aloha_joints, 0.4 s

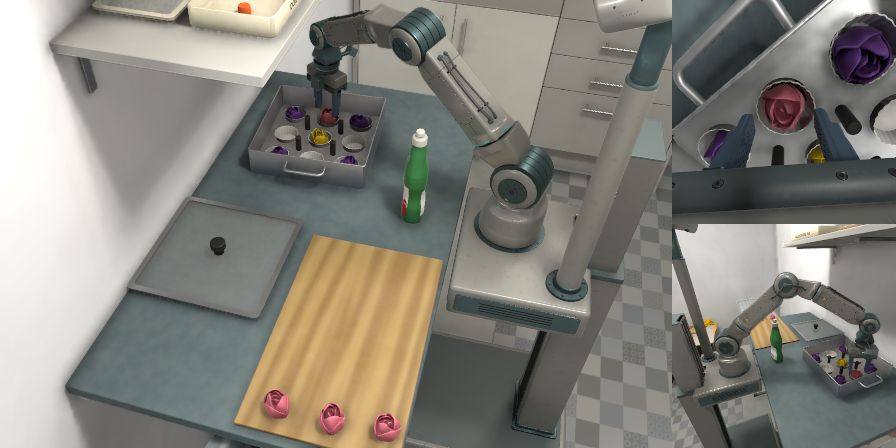R joints 17 44 -20 77 16 61 -99, 593 -293 1040, 1 0 -100, -86 51 -1, 57. Torso joints 598. Base. Camera 157 1192 2118, 19 -68 -70, -96 -26 0
[0.290, 0.763, -0.351, 1.352, 0.273, 1.067, -1.723, 0.51, 0.598, 0.000, 0.000, 0.000]

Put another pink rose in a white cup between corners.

[0.162, 0.607, -0.357, 1.506, 0.229, 1.065, -1.612, 0.53, 0.598, 0.000, 0.000, 0.000]
